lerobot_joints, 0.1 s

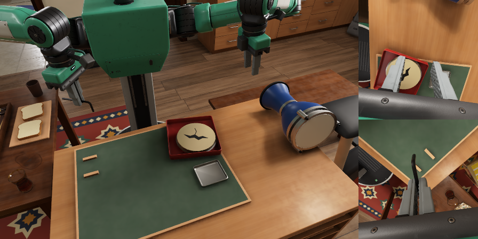R joints 128 41 -108 108 -60 89 2, 512 -161 336, 0 1 -100, 86 -50 -1, 4. L joints 120 64 -96 112 -74 110 -38, 482 379 330, 0 11 -99, 100 5 0, 40. Torso joints 565. Base. Camera 1113 7 753, -72 14 -68, 23 97 -4
{"right_j1.pos": 128.1, "right_j2.pos": 41.4, "right_j3.pos": -107.8, "right_j4.pos": 108.0, "right_j5.pos": -60.3, "right_j6.pos": 88.7, "right_j7.pos": 2.3, "right_grip.pos": 3, "left_j1.pos": 120.2, "left_j2.pos": 64.0, "left_j3.pos": -95.5, "left_j4.pos": 112.4, "left_j5.pos": -73.9, "left_j6.pos": 110.3, "left_j7.pos": -37.9, "left_grip.pos": 36, "t1.pos": 564.5, "forward.pos": 0.0, "left.pos": 0.0, "turn_left.pos": 0.0}

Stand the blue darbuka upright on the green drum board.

{"right_j1.pos": 128.1, "right_j2.pos": 41.4, "right_j3.pos": -107.9, "right_j4.pos": 108.0, "right_j5.pos": -60.3, "right_j6.pos": 88.7, "right_j7.pos": 2.3, "right_grip.pos": 0, "left_j1.pos": 119.9, "left_j2.pos": 66.5, "left_j3.pos": -96.6, "left_j4.pos": 106.8, "left_j5.pos": -76.8, "left_j6.pos": 111.5, "left_j7.pos": -36.3, "left_grip.pos": 52, "t1.pos": 564.5, "forward.pos": 0.1, "left.pos": 0.0, "turn_left.pos": 0.0}
